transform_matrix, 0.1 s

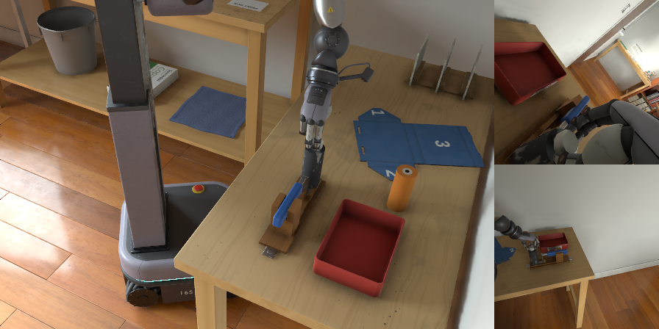R 301 -450 134, 0 -1 -100, -47 -88 1, 21, tips 14 22 105, 20 56 106, 6 54 105, -9 35 49. Base. Camera 37 -1233 773, 12 74 -66, 99 -13 3
matrix: 0.880 -0.475 0.000 0.301 -0.475 -0.880 -0.009 -0.450 0.004 0.008 -1.000 0.134; gripper: 0.021; thumb: 0.014 0.022 0.105; index: 0.020 0.056 0.106; middle: 0.006 0.054 0.105; ring: -0.009 0.035 0.049
base: 0.000 0.000 0.000

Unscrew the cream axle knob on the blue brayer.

matrix: 0.978 -0.210 0.002 0.300 -0.210 -0.978 -0.007 -0.450 0.003 0.007 -1.000 0.134; gripper: 0.006; thumb: 0.016 0.044 0.098; index: 0.018 0.044 0.102; middle: 0.005 0.045 0.101; ring: -0.009 0.035 0.047
